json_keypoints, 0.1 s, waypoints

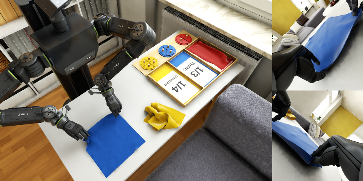R 432 -219 37, 48 15 -87, 82 27 50, 0, tips 13 33 106, 22 40 105, 5 40 107, -8 36 47, -18 35 43. L 423 -36 18, 11 -3 -99, -96 24 -11, 11, tips 13 -23 104, 13 -56 105, 6 -37 62, -8 -34 55, -18 -33 50. Base. Camera 896 -265 926, -45 37 -81, 69 73 -5
{"right": {"points": [375.3, -237.2, 141.2, 424.1, -221.8, 32.2, 440.6, -216.5, 42.1], "thumb": [12.7, 32.9, 105.8], "index": [21.8, 39.9, 104.9], "middle": [4.5, 40.0, 106.6], "ring": [-8.4, 35.7, 47.0], "little": [-18.2, 34.8, 43.0]}, "left": {"points": [410.3, -32.8, 137.5, 407.8, -32.1, 16.5, 438.1, -39.6, 19.9], "thumb": [12.9, -22.5, 104.1], "index": [12.5, -56.4, 105.2], "middle": [5.6, -36.7, 62.2], "ring": [-8.3, -34.2, 54.9], "little": [-17.8, -32.9, 50.2]}, "base": [0.0, 0.0, 0.000]}

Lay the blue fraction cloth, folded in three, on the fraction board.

{"right": {"points": [377.0, -237.3, 142.9, 424.3, -221.9, 33.2, 441.3, -216.4, 43.2], "thumb": [14.8, 52.8, 98.2], "index": [17.7, 33.0, 101.9], "middle": [4.1, 30.9, 101.3], "ring": [-8.8, 35.2, 47.5], "little": [-17.8, 34.8, 43.0]}, "left": {"points": [410.7, -32.3, 136.8, 408.4, -31.9, 16.4, 429.3, -36.9, 17.9], "thumb": [12.4, -28.5, 104.1], "index": [13.2, -47.5, 105.3], "middle": [5.5, -36.7, 61.7], "ring": [-8.4, -34.2, 55.1], "little": [-17.6, -32.9, 50.2]}, "base": [-0.3, -0.2, -0.001]}
